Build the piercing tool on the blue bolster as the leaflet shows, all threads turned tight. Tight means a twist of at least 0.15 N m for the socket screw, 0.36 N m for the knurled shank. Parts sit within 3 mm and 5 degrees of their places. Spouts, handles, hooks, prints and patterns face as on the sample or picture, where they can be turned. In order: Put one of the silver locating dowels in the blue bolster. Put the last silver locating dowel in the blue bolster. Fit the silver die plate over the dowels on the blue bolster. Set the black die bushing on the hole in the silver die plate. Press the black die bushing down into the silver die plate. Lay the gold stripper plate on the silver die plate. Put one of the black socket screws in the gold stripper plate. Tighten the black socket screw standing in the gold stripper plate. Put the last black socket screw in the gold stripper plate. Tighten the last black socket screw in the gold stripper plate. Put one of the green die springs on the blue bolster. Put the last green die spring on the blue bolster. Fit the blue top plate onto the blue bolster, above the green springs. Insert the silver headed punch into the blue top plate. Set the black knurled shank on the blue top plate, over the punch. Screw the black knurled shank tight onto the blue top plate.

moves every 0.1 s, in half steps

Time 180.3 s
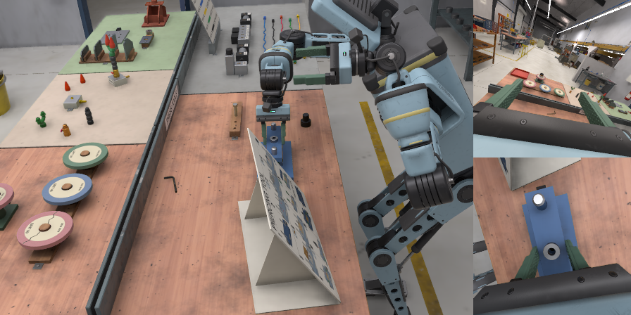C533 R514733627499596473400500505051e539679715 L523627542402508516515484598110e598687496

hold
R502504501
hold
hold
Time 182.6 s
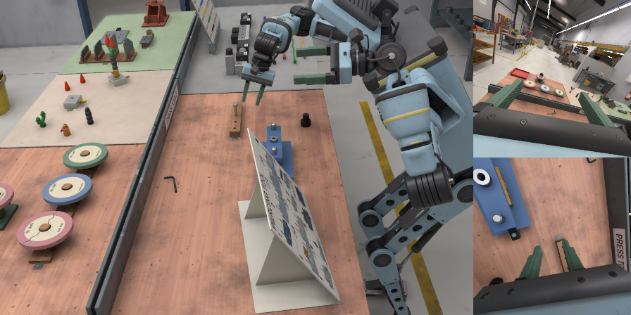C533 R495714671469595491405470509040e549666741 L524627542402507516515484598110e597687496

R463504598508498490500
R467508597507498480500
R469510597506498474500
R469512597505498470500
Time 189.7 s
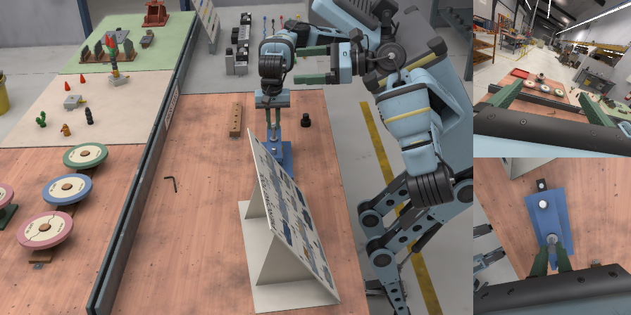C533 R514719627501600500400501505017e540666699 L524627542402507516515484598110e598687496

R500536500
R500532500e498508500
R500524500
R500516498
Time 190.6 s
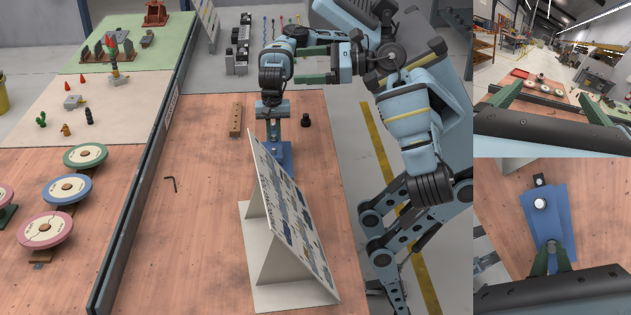C533 R514727627501600500400501505017e539669699 L524627542402507516515484598110e598687496

R500502500500500500513
hold
hold
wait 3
R500498500
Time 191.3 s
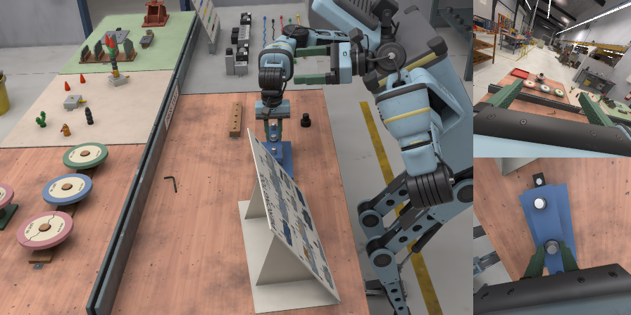C533 R514727627501600500400501505030e539670700 L524627542402507516515484598110e598687496

hold
hold
hold
R500480500
R500460500500496500540
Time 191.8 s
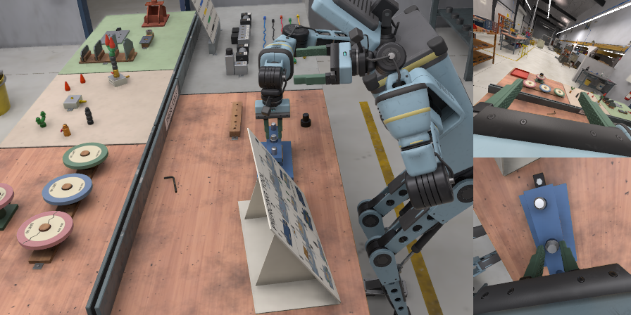C533 R514726627501600500400501505030e539669700 L523627542402507516515484598110e598687496

R504450509500488500500
R511452520500478500500
R522472544499472504500
R532494566498470507500
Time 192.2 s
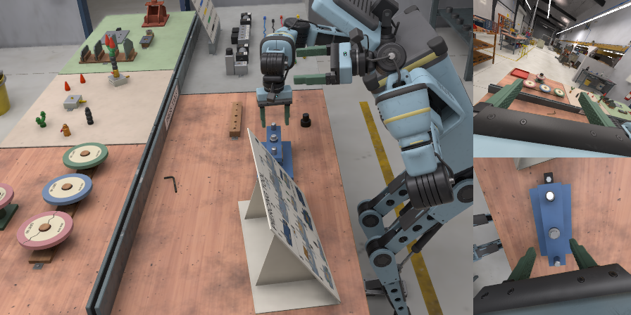C533 R516717632500600500400500491070e540664705 L524627542402507516515484598110e598687496

R538508583496470509500
R541514588495468512500
R544516590497466511500
R546514589500466508500e532506599
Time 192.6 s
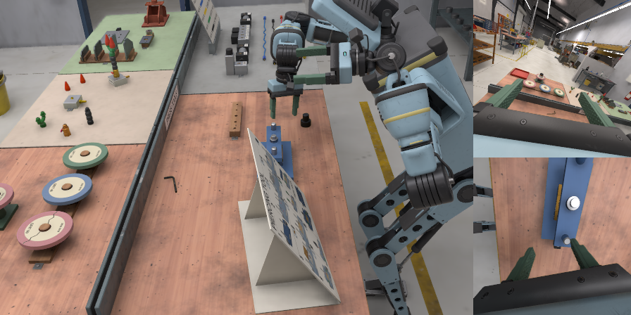C533 R525719651492600495406491467070e544666729 L524627542402507516515484598110e598687496

R546514591505468503500e537506594
R546516591508468498500e538510585
R548516589508468492500e540514574
R548514589509468487500e544516573
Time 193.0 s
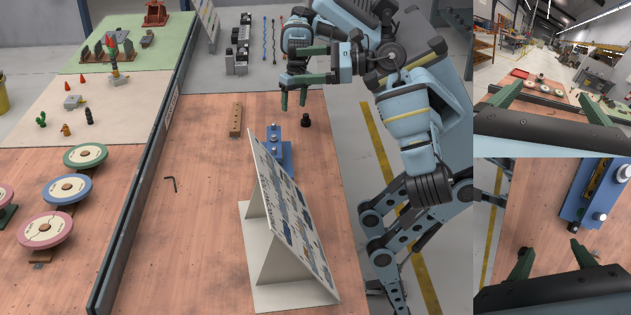C533 R536722670493600497417493444070e552668748 L524627542402507516515484598110e597687496

R551516592507466488500e552520573
R548516591506466490500e561516577
R542522582505468495500
R533532566501470498500
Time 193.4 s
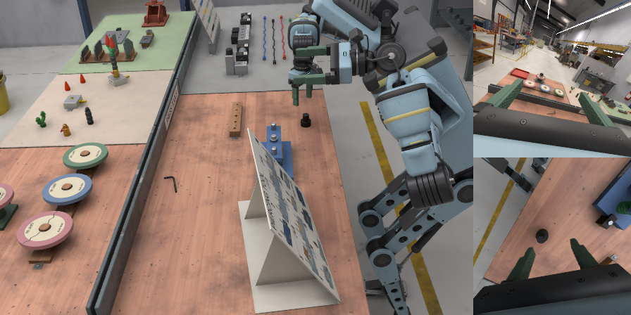C533 R546726689500600500434500425070e565672764 L524627542402507516515484598110e598687496

R521548540500474498500
R509558518501480498500
R503548505502490500500
R502532501
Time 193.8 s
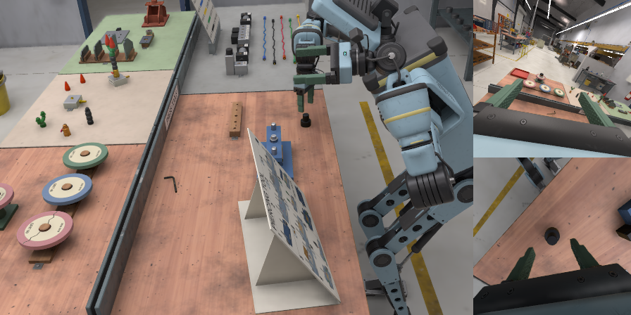C533 R549737695501600500446501416070e570679769 L523627542402507516515484598110e598687496

R500514500
R500504500
hold
R500500500
R500502500500500500488
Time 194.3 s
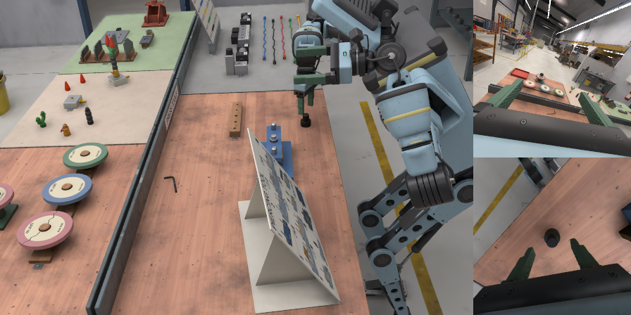C533 R550739695501600500446501416069e570680769 L524627542402507516515484598110e598687496

R500514500
R500528500500500500487
R498536500e497512497
R500542500e497512497
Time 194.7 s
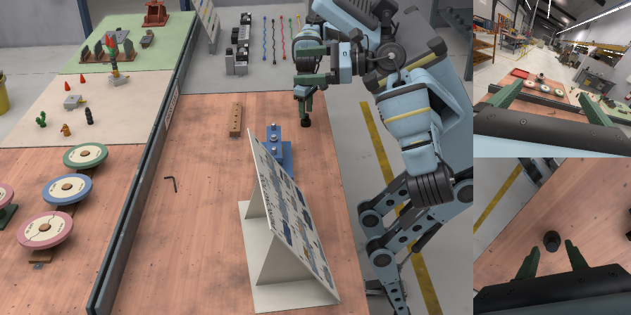C533 R549745695501600501446501416050e570682769 L524627542402507516515484598110e598687496

R500544500
R500542500
R500534500
R500524500
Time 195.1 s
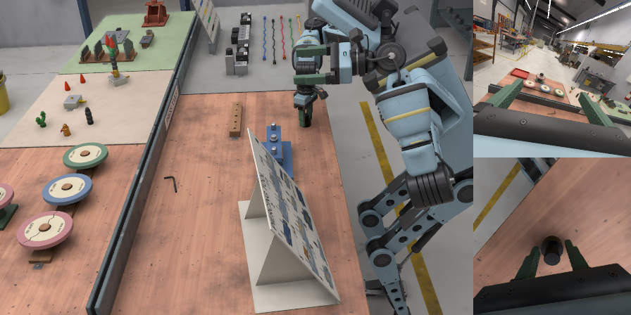C533 R550753695501600500446501416050e569686768 L524627542402507516515484598110e598687496

hold
R500502500
R500500500500500500477
hold
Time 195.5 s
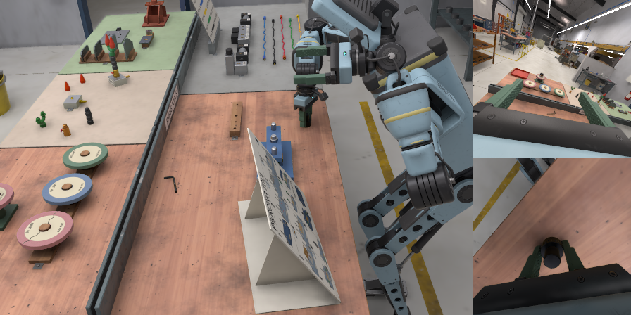C533 R550754695501600500446501416039e569687768 L524627542402507516515484598110e598687496

hold
hold
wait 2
R500480500500496500500
R499460494500490500500
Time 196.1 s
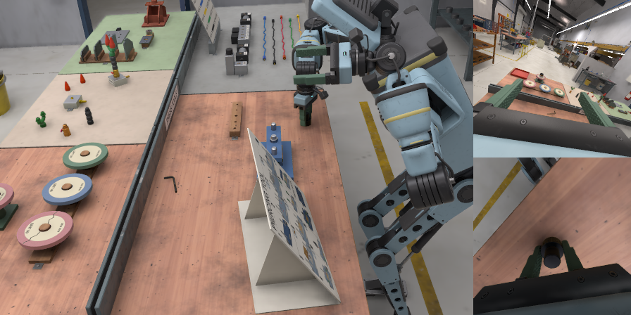C533 R550751695501600500447501415039e569686768 L523627542402507516515484598110e598687496

R496444476500478500500
R494438454500468500500
R486442431500464502500
R483452418499464502500e436468430
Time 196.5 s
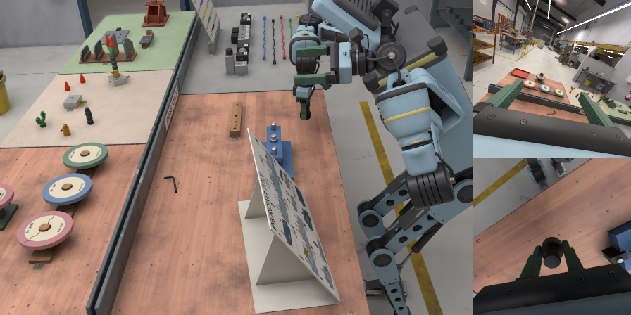C533 R547739684500600500469500405039e561681761 L524627542402507516515484598110e598687496

R481458412497464505500e441466424
R478460413498464507500 Le496502501
R475462418496466509500
R471460421495466512500
